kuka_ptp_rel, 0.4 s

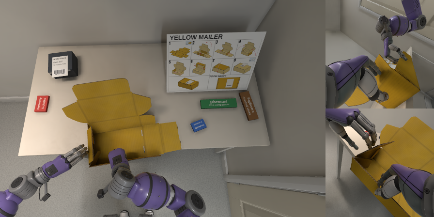R joints 62 24 -50 130 24 -100 41, 418 -13 860, -4 -2 -100, 92 40 -5, 0, tips 16 41 124, 23 55 125, 5 51 124, -12 47 120. L joints 29 70 -30 121 -2 16 36, 446 141 895, 61 -50 -62, -16 69 -71, 58, tips 15 -9 124, 20 -79 125, 4 -85 125, -12 -85 122. Torso joints 389. Base. Camera 369 -189 1721, 32 -1 -95, 0 -100 1

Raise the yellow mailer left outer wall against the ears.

R: SET_index({index_x 0.5, index_y -1.6, index_z -0.4})
L: PTP_REL {A1 34.13, A2 1.02, A3 -28.93, A4 -6.33, A5 -15.42, A6 6.94, A7 30.93}
L: GRIP(62.4)
L: SET_index({index_x 0.9, index_y -4.0, index_z -0.3})
